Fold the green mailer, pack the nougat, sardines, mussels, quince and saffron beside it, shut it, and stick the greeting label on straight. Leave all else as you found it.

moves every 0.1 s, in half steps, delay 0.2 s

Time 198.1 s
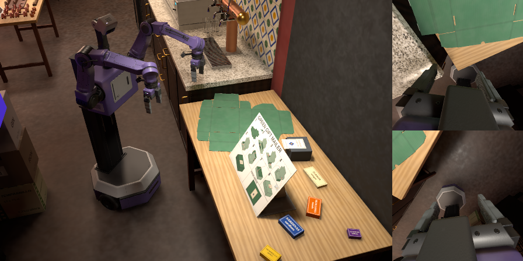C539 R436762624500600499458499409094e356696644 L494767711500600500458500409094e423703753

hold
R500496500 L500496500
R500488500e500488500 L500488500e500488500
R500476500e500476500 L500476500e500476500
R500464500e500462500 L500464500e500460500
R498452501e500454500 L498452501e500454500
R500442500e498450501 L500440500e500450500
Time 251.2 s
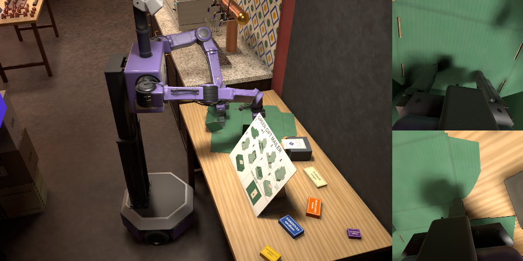C539 R580811636514599498488500401000e509724594 L533821671515599498488500401093e504709729

hold
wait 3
R508504498
L500530500
hold
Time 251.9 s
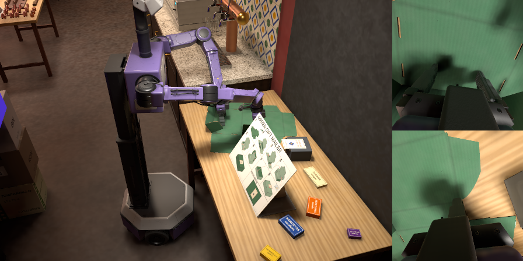C539 R580811635514599498488500401000e509724594 L533821671514599498488500401093e504709729

hold
R504506500
R500506500
R494498502
R486486504500502498500
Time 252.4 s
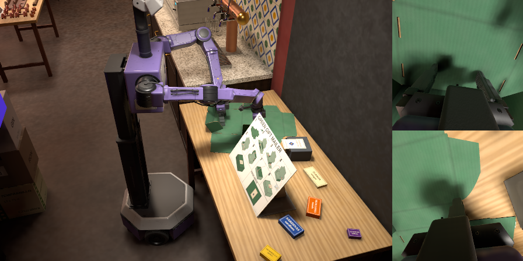C539 R581811635514599498488500401000e509724594 L533821671514599498488500401093e504709729

R476472506500502496500
R468466505500500496500
R458462505500500496500
R450464507500500496500
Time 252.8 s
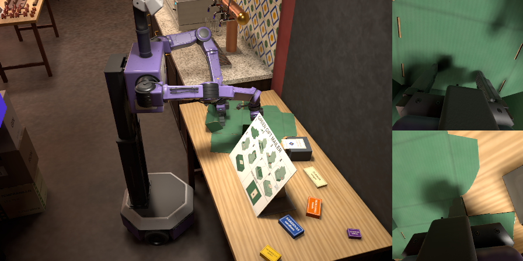C539 R577808636516599498487500401000e510719591 L533821671514599498488500401093e504709729

R442470509500500496500e494432476
R436476511498500496500e492442480
R434488511498500496500
R436498511498500494500
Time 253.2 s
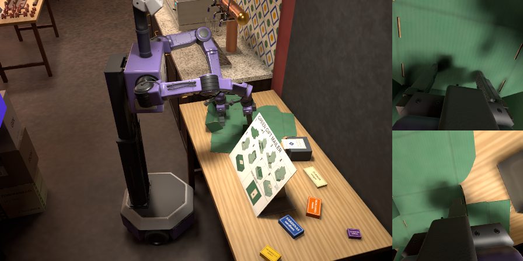C539 R567801638520598498488500401000e509706585 L533821671514599498488500401093e504709729

R440510509
R446518509500500496500
R458522505500500498500
R470522504500500498500 L500528500
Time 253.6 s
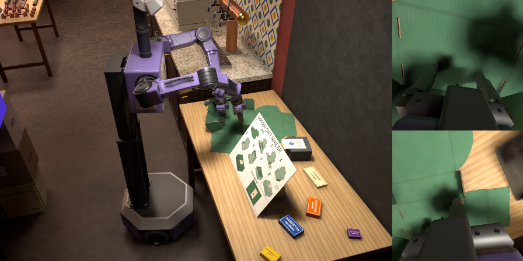C539 R555800640524597497488500401000e508697584 L533821671514599498488500401093e504709729

R486518502 L500514500
R496516500 L500496500e498498506
R502512500500500500500 L500472500e494486514
L502446502500500498500e490468518
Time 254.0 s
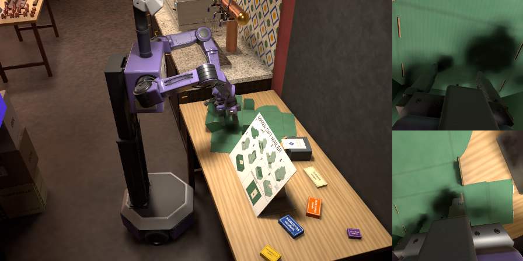C539 R550803640526597497488500401000e507694587 L533821671514599498488500401093e504709729

L506420516498500484500e477442536
L511410536496500468494e465434553
Re502504496 L517404552495500458500e449436573
R500500500 L519406562495500456490e439448585
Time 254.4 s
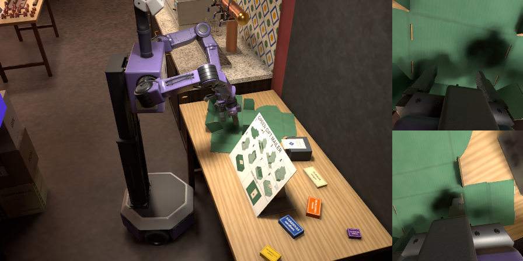C539 R550804640526597497487500401000e507695587 L534811672519598498488500401093e503704732

L517428584495500466500
L514452604496500476500
L512480622
L508494620
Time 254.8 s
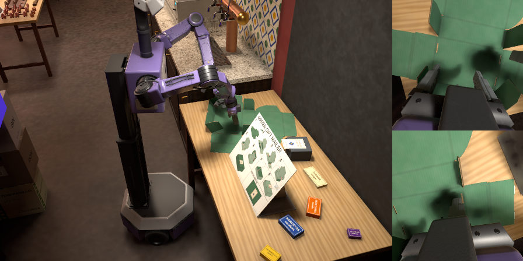C539 R550804640526597497488500401000e507695586 L537796684542591494487500401082e492694747

L505502586
L501502542502500500497
hold
hold
